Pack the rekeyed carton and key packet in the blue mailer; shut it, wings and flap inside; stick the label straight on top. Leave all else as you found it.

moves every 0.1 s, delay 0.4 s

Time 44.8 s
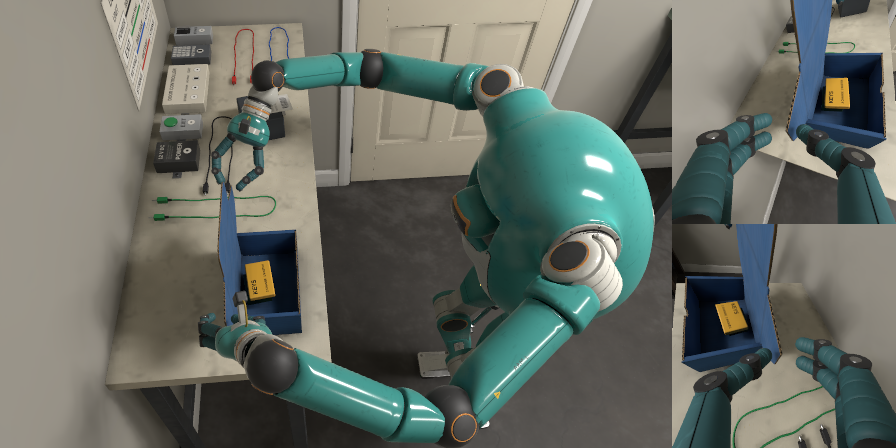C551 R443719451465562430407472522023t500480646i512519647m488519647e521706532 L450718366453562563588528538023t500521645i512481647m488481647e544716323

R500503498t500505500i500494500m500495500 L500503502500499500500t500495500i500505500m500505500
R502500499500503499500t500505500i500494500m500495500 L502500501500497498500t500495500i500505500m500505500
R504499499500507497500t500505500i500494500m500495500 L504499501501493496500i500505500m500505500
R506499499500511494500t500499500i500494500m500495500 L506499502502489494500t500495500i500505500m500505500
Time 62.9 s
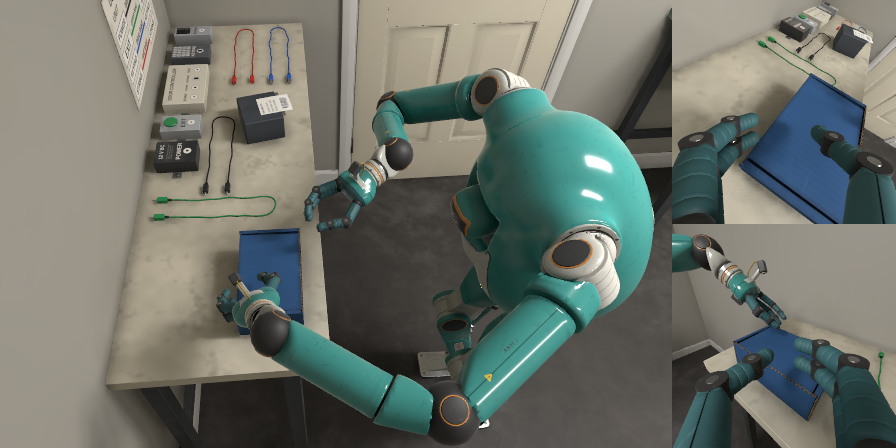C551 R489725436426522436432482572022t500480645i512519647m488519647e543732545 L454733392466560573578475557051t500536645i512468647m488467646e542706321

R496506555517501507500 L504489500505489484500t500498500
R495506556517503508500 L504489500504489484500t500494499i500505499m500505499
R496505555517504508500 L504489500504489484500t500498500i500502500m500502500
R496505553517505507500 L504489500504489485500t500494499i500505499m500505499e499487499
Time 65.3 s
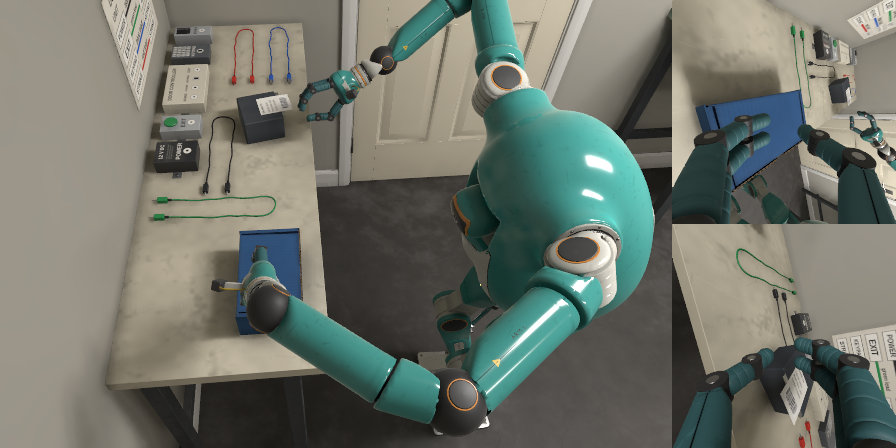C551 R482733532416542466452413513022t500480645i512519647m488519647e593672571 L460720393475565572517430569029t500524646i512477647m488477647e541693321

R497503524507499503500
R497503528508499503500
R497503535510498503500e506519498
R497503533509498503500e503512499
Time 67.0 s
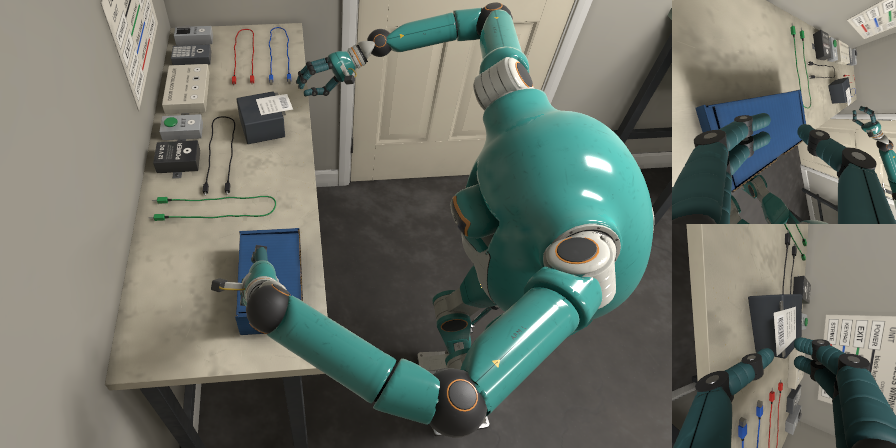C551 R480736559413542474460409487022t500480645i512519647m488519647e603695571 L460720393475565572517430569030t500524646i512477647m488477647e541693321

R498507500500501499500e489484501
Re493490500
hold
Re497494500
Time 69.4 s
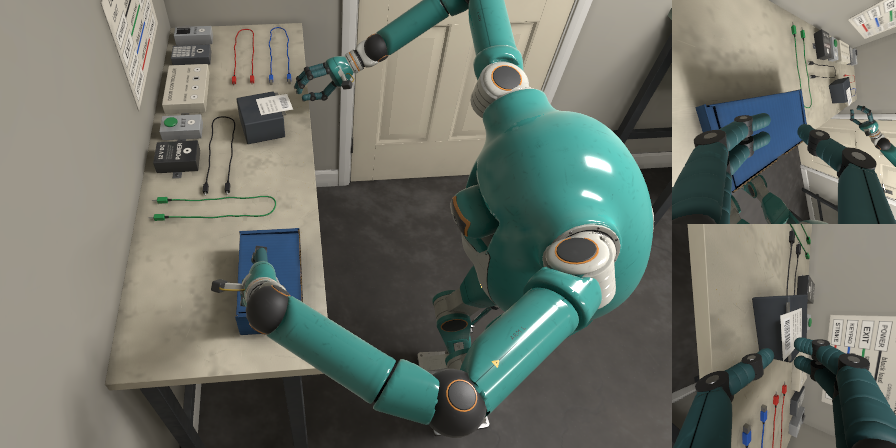C551 R478739557413542474460409487022t500480645i512519647m488519647e589670571 L460720393475565572517430569030t500524646i512477647m488477647e541693321

Re495494498
hold
Re495494498
R500500501
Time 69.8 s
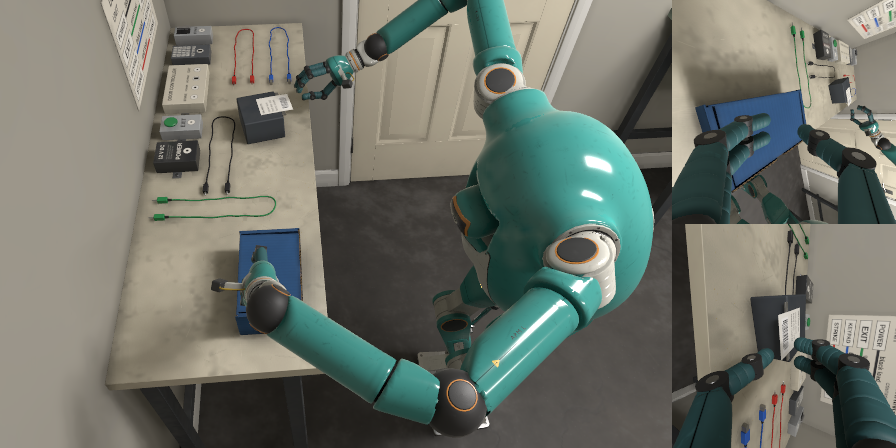C551 R478739557413543474459410487022t500480645i512519647m488519647e587668570 L460720393475565572517430569030t500524646i512477647m488477647e541693321

Re495494498
hold
Re495495498
R496503497499501500500t500505500i500495500m500494500
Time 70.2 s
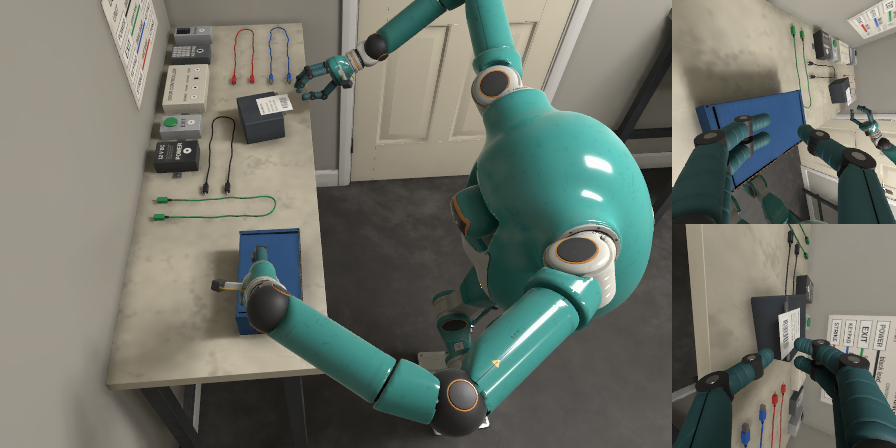C551 R478739557413542474460409487022t500480645i512519647m488519647e586666569 L460719393475565572517430569030t500524646i512477647m488477647e541693321

R490510494
R484511493i500495500m500494499
R483507495t500505500i500495500m500494499
R486503496t500504500i500495500m500494500
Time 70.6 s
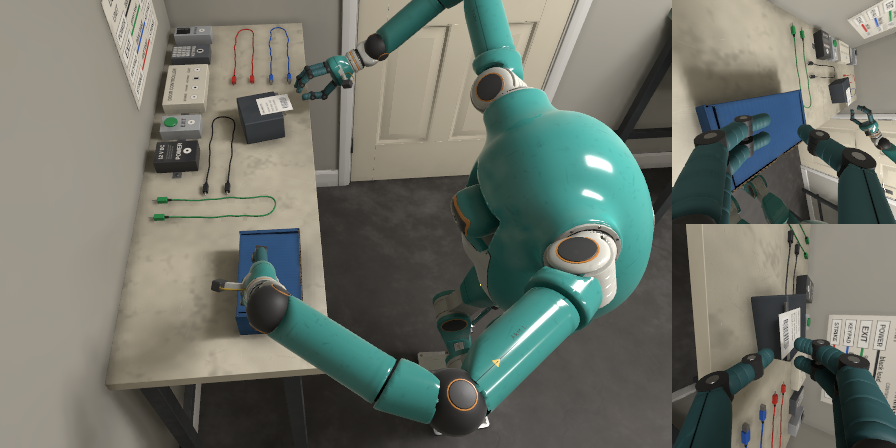C551 R478740557413542475459409488020t500481645i512518647m488518647e583664569 L460720393475565572517430569030t500524646i512477647m488477647e541693321

R490501497t500504500i500495500m500495500
R493500498t500505500i500494500m500495500
Ri500494500m500495500
Rt500505500i500495500
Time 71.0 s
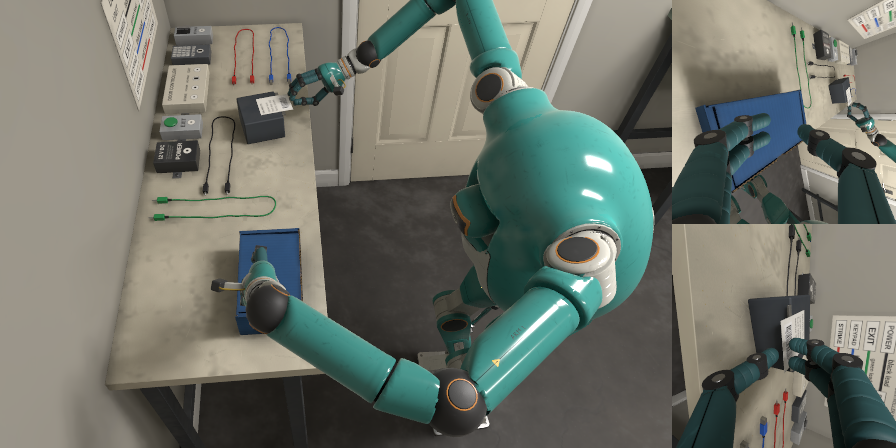C551 R472743555413542475459409489009t500486645i512513647m488511646e579668570 L460720393475565572517430569030t500524646i512477647m488477647e541693321

Rt500501499i500499499m500498499
Rt500504498i500497498m500497498
Rt500507496i500495497m500494497
R500501500t500508496m500494497
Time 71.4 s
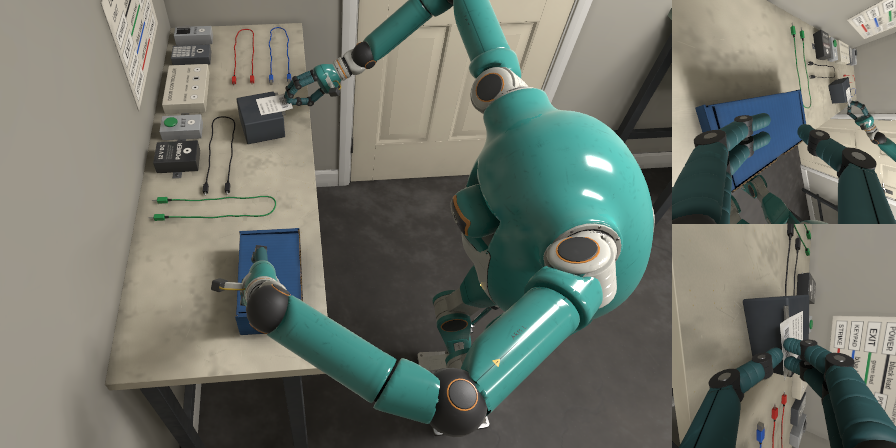C551 R469743554413542475459409489000t500490646i512507647m488507647e577670570 L460720393475565572517430569030t500524646i512477647m488477647e541693321

Rt500509496i500495498m500493497
hold
Rt500508497
hold
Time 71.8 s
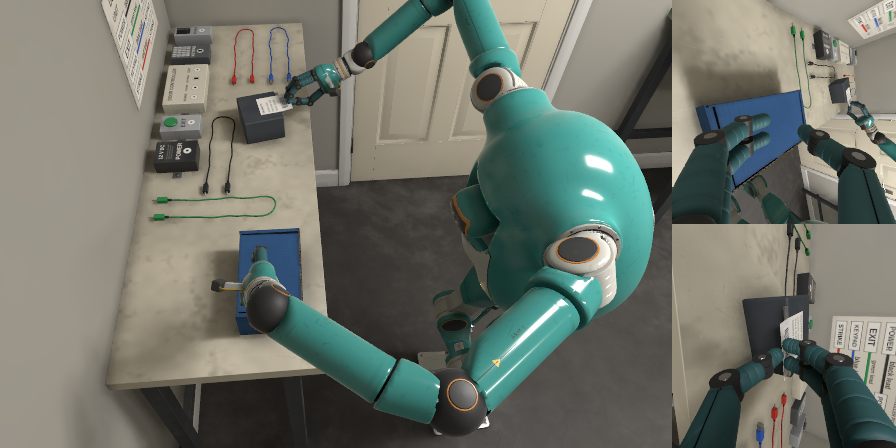C551 R469743554413542475460409489000t500491645i512506646m488506647e577670570 L460720393475565572517430569030t500524646i512477647m488477647e541693321

hold
hold
hold
hold
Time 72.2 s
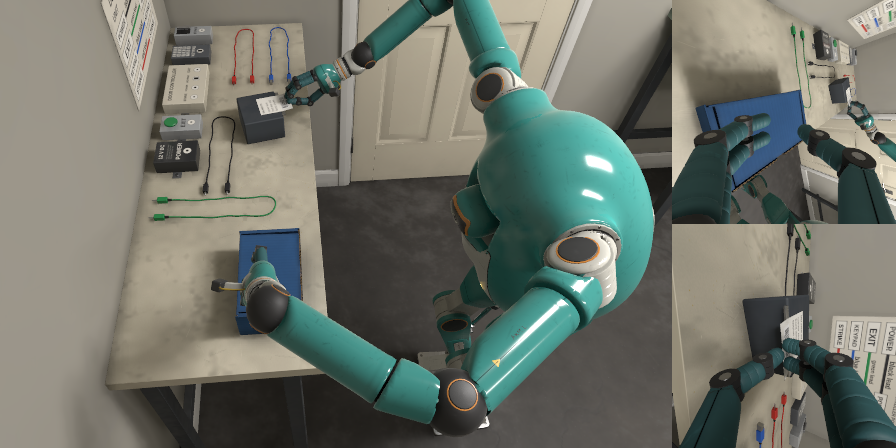C551 R469743554413542475460409489000t500492645i512506646m488506647e577670570 L460720393475565572517430569030t500524646i512477647m488477647e541693321

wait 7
Re503502502
hold
hold
hold
hold
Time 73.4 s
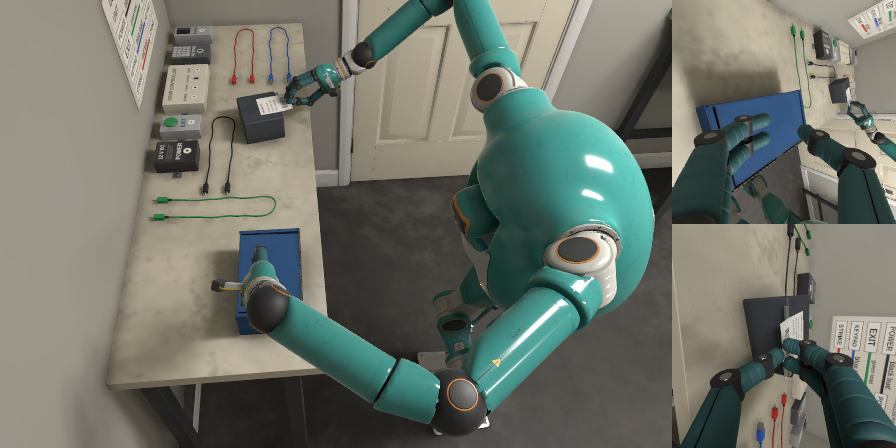C551 R469743554413542475460409489000t500492645i512506646m488506647e577670570 L460720393475565572517430569030t500524646i512477647m488477647e541693321

R502500500e505502502
R503497501e508503503
R507492502e514501502
R511487503e519497502
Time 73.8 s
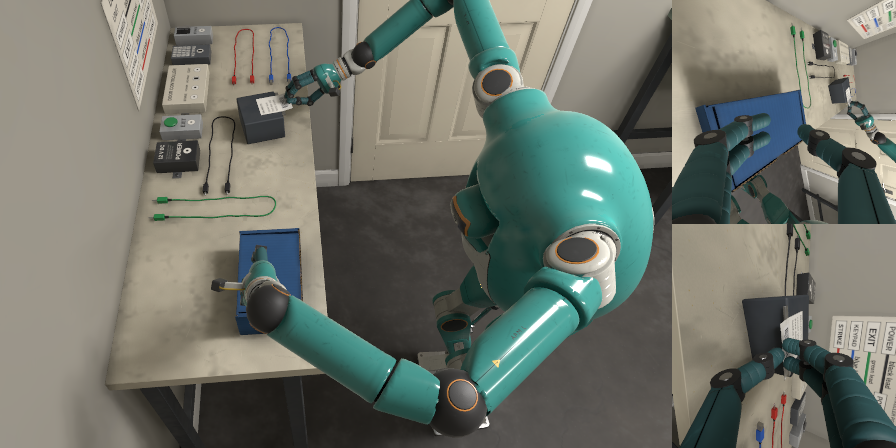C551 R469743554413542475459409489000t500492645i512506646m488506647e578670570 L460720393475565572517430569030t500524646i512477647m488477647e541693321

R515481504e525495501
R513471503e527491499
R513470497e525488497
R511471489500501500500
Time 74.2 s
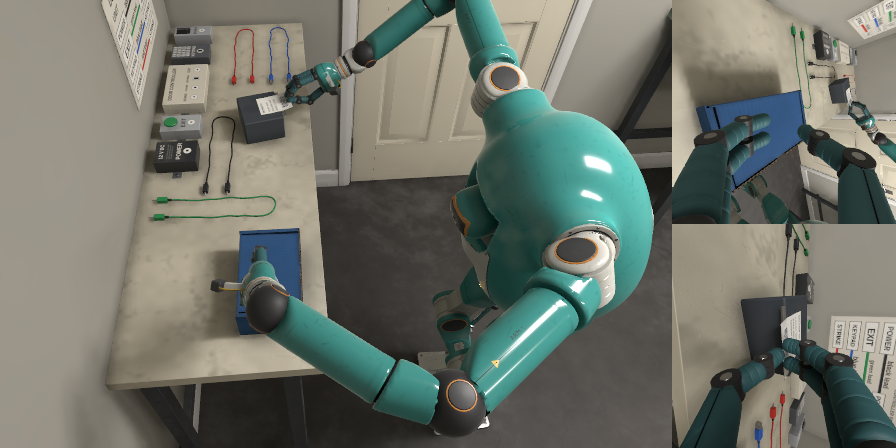C551 R471741555413542475459409489000t500492645i512506646m488506646e583671571 L459719393475565572517430569030t500524646i512477647m488477647e541693321

R507479479
R503487470500501500500
R500494466500502500500e511525506
R499498466e502527505
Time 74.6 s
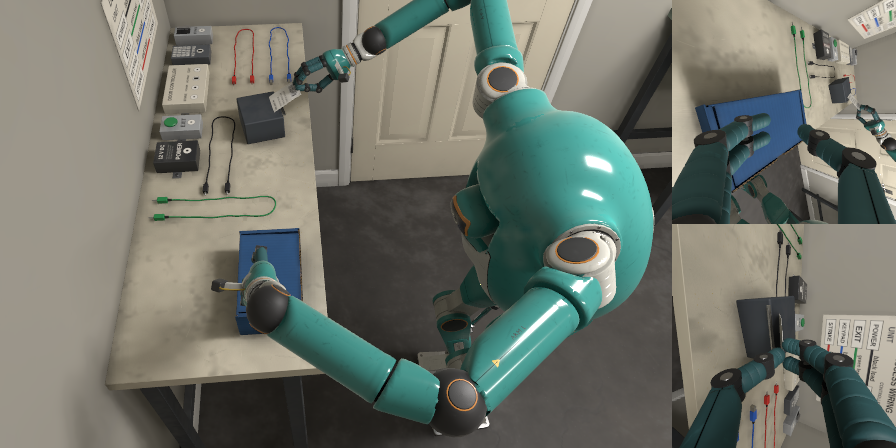C551 R477730555413542475459409488000t500492645i512506646m488506646e594666570 L460720393475565572517430569030t500524646i512477647m488477647e541693321

R498499467500501500500e496520504
R498500464500501500500e488513502
R497499455500502500500e479504502
R497501449500502500500e466492499
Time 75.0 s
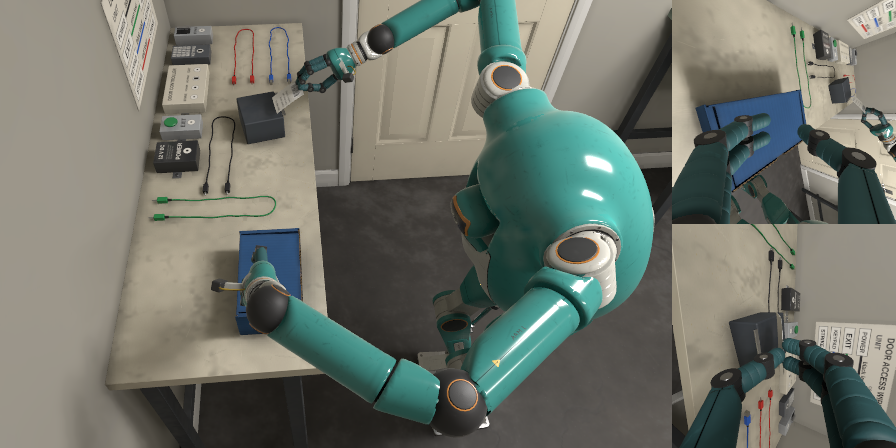C551 R478725542412543478459410490000t500492645i512506646m488506646e597674571 L460720393475565572517430569030t500524646i512477647m488477647e541693321

R497498447500502500500e456480495
R498500447
R497498446499501499500e444476485
R497500446499500497500e443482480
